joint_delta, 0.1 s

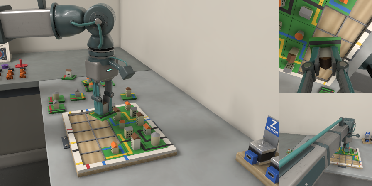R joints 20 94 97 97 0 -94 43, 665 -220 100, 0 0 -100, -89 -46 0, 17. Torso joints 594. Base. Camera 522 -851 404, 34 86 -38, 93 -35 2

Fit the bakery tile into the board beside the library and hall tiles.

R524496506506496506701484 B500500500
